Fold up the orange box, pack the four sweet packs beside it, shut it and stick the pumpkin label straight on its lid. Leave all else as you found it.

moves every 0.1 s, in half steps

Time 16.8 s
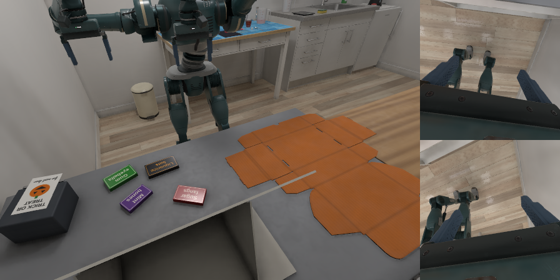C539 R391557441500600499404500471110e347534493 L482565443501600500405501470110e546506482

hold
B503502501
B511507504
B523513508
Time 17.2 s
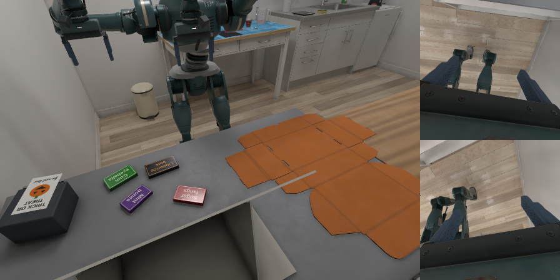C539 R393557438500600499404500471110e349534492 L485565441501600500405501469110e548506482

B535520512
B544525515
B550530518
B554532519
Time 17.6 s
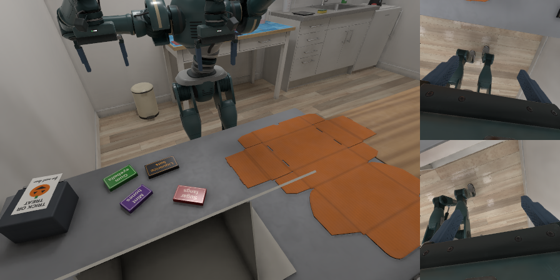C539 R415557420500600499406500466110e366534473 L506565427501600500406501465110e565506471

B556534520
B555533519
B551531518
B545526516
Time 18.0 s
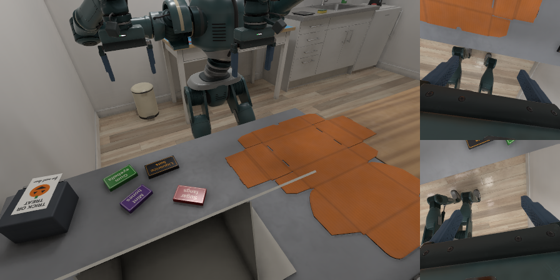C539 R442557399500600500408500461110e390534449 L533565411500600501408501460110e590506459

B537521514
B528516510
B516510506
hold
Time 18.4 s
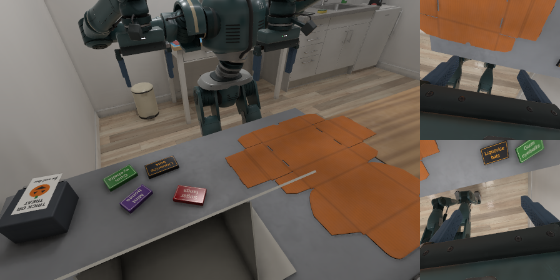C539 R455557390500600500409500459110e404534437 L546565405500600501410500457110e603506453

hold
hold
hold
hold
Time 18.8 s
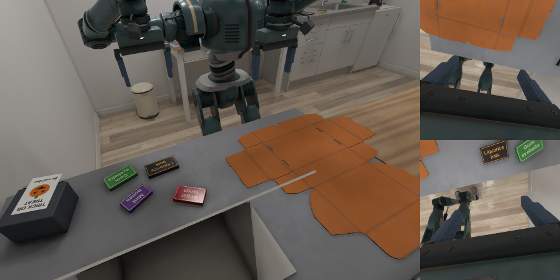C539 R454557391500600499409500459110e404534437 L545565405500600501409501457110e603506453

hold
hold
R500504500 L500504500
R500514500e500514500 L500514500e500514500
R500530500e501532497 L500530500e500530500
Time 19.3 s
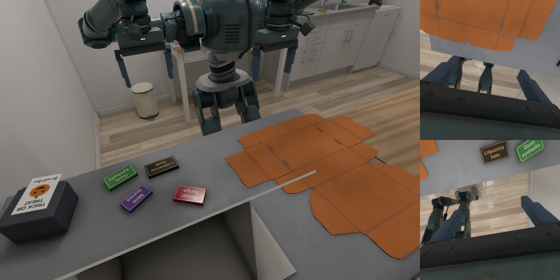C539 R454559391500600499409500459110e404534437 L545566405500600500409501457110e603507453

R500538500e501544497 L500538500e500540500
R500534500e501538497 L500534500e500536500
R500520500e502524499 L500520500e500522500
hold
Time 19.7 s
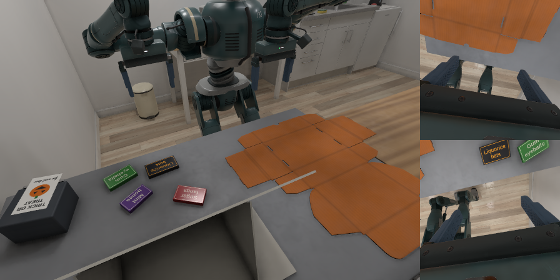C539 R454565391500600499409500459110e404542437 L545573405501600501410501457110e603514453

hold
hold
hold
hold
L497500502501498502500
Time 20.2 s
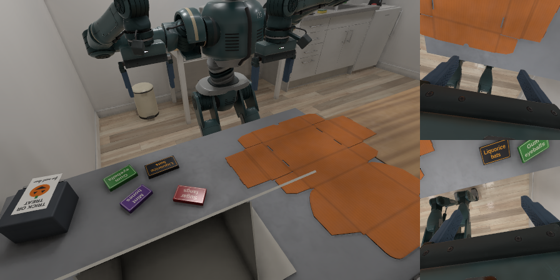C539 R454565391500600499409500459110e404542437 L545573405500600500410501457110e603514453

L490500503501494506500
L481500503503490514500e508504502
L472500507504484523500e512502505
L462496510507478528500e516504505
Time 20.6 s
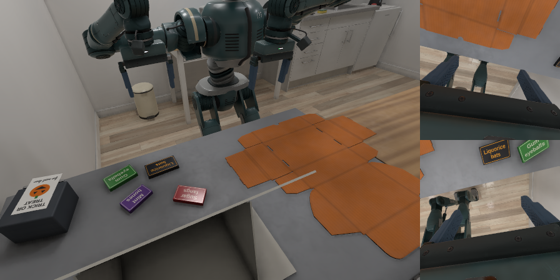C539 R454565391500600499409500459110e404542437 L541573406491600502413493451110e604515453

L453490510510472535500e519506505
L446484509514466542500e522508506
L441476510517458548500e527512508
L436462508523452554500e530512509
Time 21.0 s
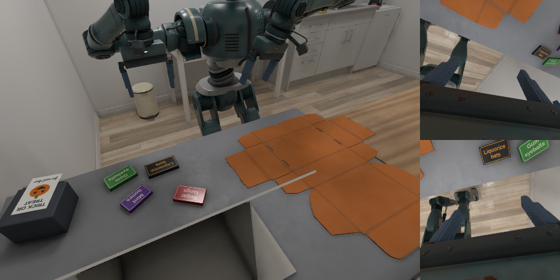C539 R454565391500600499409500459110e404542437 L530570409462592505433476430110e609516455

L435448502530446559500e533514509
L440436494538440561500e534516511
L450422484546436566500e537518514
L462410473554432568500e538520515
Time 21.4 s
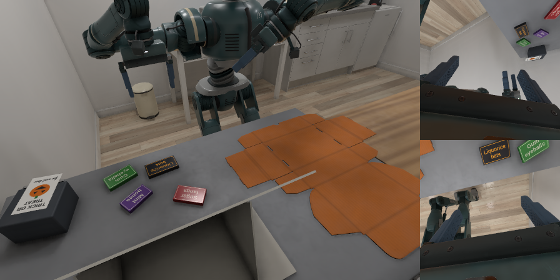C539 R454565391500600499409500459110e404542437 L517557408425566502480480404110e616519457

L479400459563428573500e539520517
L499398445571428575500e540522519
L526402431578428578500e541524521
L553412418584428582500e543526524
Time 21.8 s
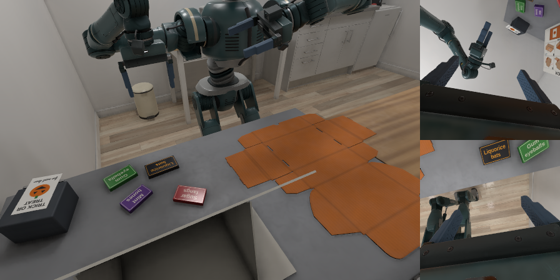C539 R454565391500600499409500459110e404542437 L516536397406524477530534411110e624523461

L579432411590428585500e541526525
L603456409596430586500
L621484413596432586500
L635514423597432588500
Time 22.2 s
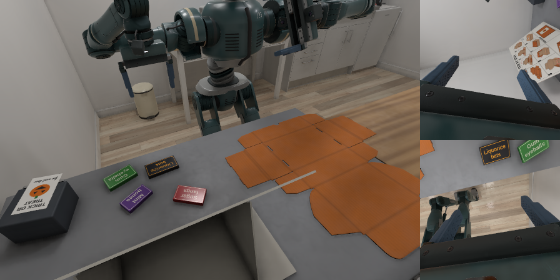C539 R454565391500600499409500459110e404542437 L536526378423499437520594474110e632528467

L641546438596432586500
L644574459595430585500e535524533
L639596482592430584500e533524534
L628614509589430579500e531524535
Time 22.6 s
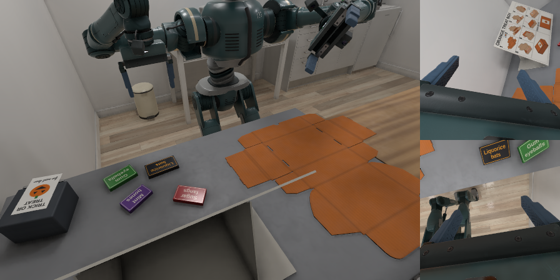C539 R454565391500600499409500459110e404542437 L566540369460517410456583536110e639533474

L615626535586432573500e526516534
L599626559584432565500e523514533
L583622580580434558500
L566614594576438550500
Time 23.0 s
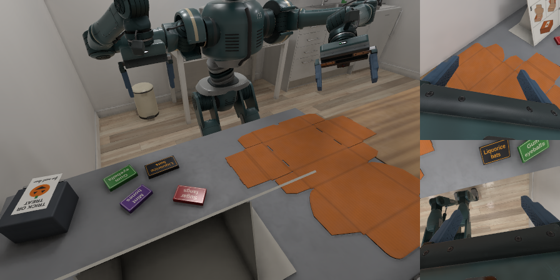C539 R454565391500600499409500459110e404543437 L588566380485559420409524534110e645537481

L554602605573440542500
L540588613569444535500
L530572612563450527500
L522556609557456521500
